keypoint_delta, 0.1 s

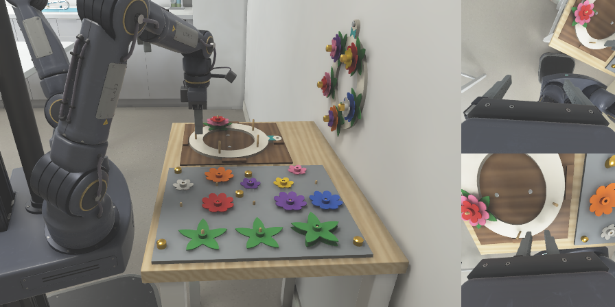R -82 400 915, 0 100 0, 6 0 -100, 26. L -263 222 1137, 0 100 0, 37 0 -93, 110. Base. Camera 473, 1 47 89, 100 -1 0

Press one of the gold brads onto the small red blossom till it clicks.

R485504453500501503500501494 L500500500500500500500500500
